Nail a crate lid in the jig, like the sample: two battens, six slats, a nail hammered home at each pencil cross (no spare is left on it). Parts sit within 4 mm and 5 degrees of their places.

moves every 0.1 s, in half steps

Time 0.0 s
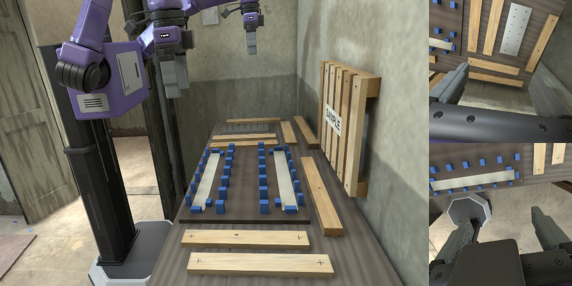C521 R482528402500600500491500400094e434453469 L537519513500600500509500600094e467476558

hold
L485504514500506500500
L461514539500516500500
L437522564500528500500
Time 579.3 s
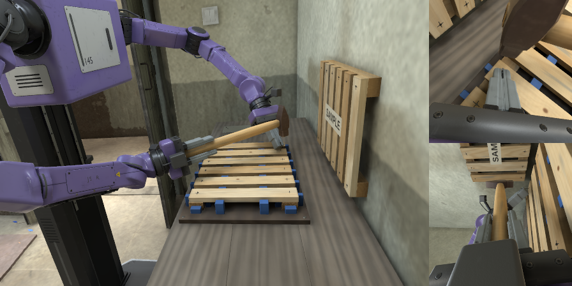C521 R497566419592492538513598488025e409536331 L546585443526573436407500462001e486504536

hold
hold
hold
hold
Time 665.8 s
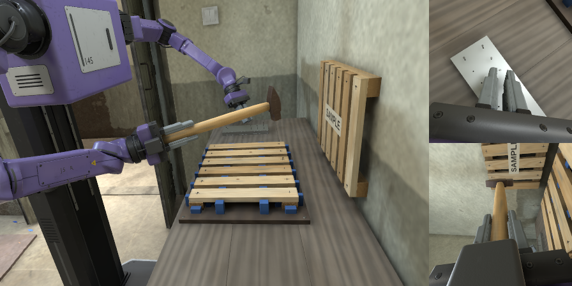C521 R486553413595485527518598493025e399533328 L531587523535582454421500439013e449491573

R570720526484500569500
R546634517490500539500e519538532
R477422494508500471500e483484486
R429322480514498444500
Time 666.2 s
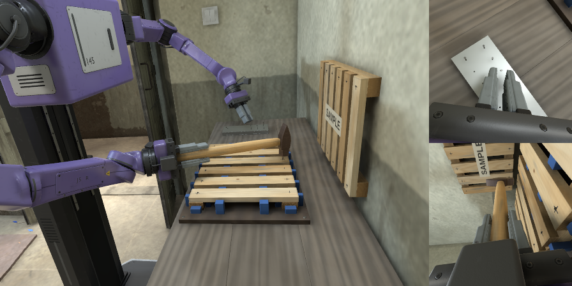C521 R491566415596498526505599490026e402538332 L532587523535582454421500439013e449491573

R442344482
R505536503498500511500
R571716524483500568500
R553644519490500544500e521540533
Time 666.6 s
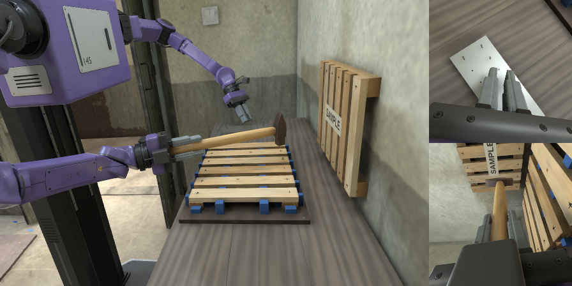C521 R492571415596506526497599487025e401536330 L531587523535582454421500439013e449491573

R482432495507498476500e486486488
R433322481514498444500
R438328482514498447500
R465410491
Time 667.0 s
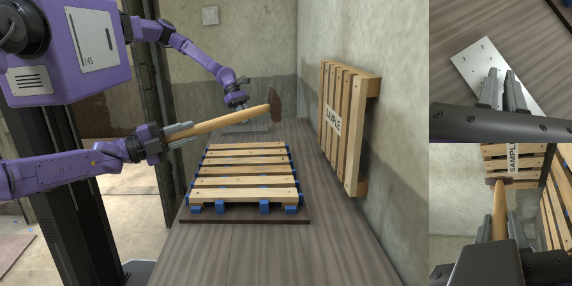C521 R486552413595484527519598493025e399533328 L531586523535581454421500439013e449491573

R489466498
hold
hold
R497494501
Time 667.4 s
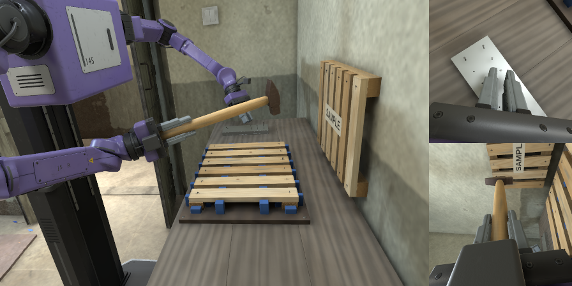C521 R486550413595483527520598494025e398532327 L531587523535582454421500439013e449492573

R496494499501500491500
hold
hold
hold
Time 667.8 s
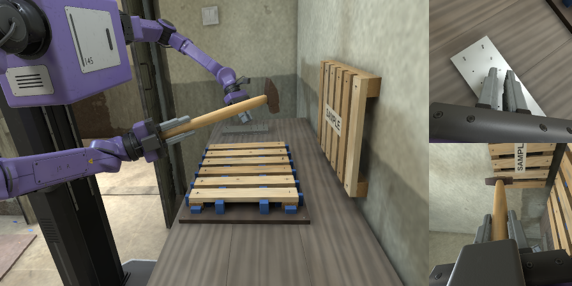C521 R485550413595481527521598494025e398532327 L531587523535582454421500439013e449492573

R498498506499500494500
R504522512494498501500
R544642525483498539500
R577748533476498574500
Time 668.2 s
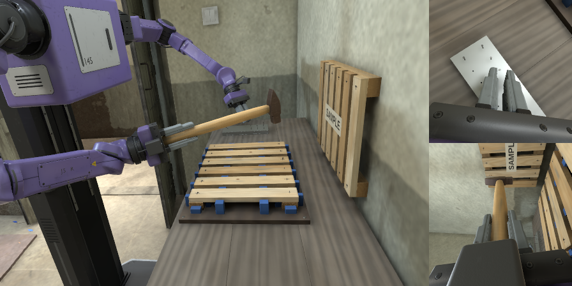C521 R488560415596492528511599489025e399534328 L531587523535582454421500439013e449491573

R539630517490500537500e534530525
R468410493508500467500e499474477
R429318480515498442500e476446450
R445350484513500453500
